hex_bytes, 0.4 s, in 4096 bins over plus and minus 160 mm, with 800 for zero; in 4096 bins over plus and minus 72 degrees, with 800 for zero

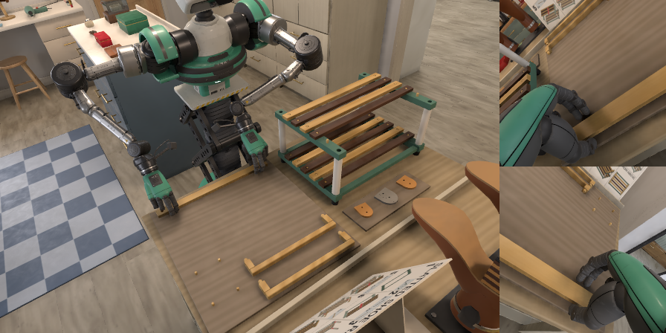R -360 814 783, 2 100 -2, 51 -2 -86, 36, tips 15 21 125, 23 72 125, 6 72 125, -10 40 66, -21 39 60. L -72 814 956, 1 100 -1, -51 2 86, 36, tips 15 -21 124, 24 -73 125, 7 -73 125, -10 -40 66, -22 -39 60. Base. Camera 839, -7 65 76, 99 11 0

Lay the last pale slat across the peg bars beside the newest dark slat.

800800800800800800DF77FC84E8028007B880D8007A5801800800800800800800800800800800800800C768017AC8007FD85B80180085A800800800800800800800800800800
